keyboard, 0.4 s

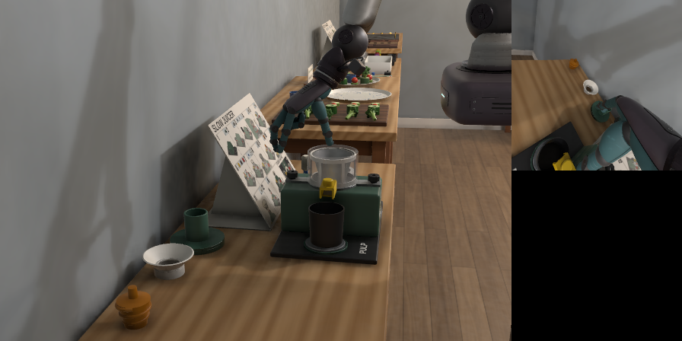R 94 350 1278, 2 100 0, -97 2 -26, 96, tips 15 -12 123, 24 104 125, 6 107 125, -10 40 66, -21 39 60. Base. Camera 603, -1 30 95, 100 3 0

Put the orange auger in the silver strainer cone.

> s2 B 27 78 0.0
